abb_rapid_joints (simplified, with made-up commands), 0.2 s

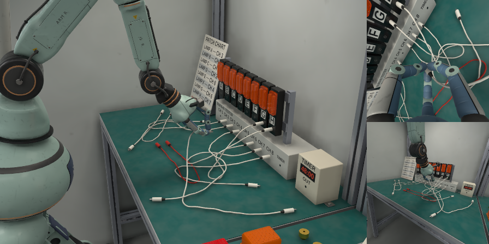R joints 3 29 132 8 -30 167, 500 -42 134, 66 -10 -75, -75 -8 -65, 6, tips 0 -11 143, 7 3 145, -12 7 145. Torso joints 280. Base. Camera 23 -1136 681, 32 86 -40, 94 -35 -2
MoveAbsJ [2.6,29.2,131.8,7.7,-30.4,167.1], v10, fine, tool0;
g_MoveTo 5.9;
Set_thumb [0.0,-10.9,142.8];
Set_index [7.4,2.7,145.3];
Set_middle [-12.4,6.8,145.4];
Set_torso [279.7];
Set_base [0.0,0.0,0.0];

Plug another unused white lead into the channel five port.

MoveAbsJ [-4.4,37.8,127.9,13.0,-42.5,165.4], v400, fine, tool0;
g_MoveTo 18.2;
Set_thumb [0.0,3.7,134.0];
Set_index [-25.6,-7.3,118.4];
Set_middle [19.5,-9.3,119.6];
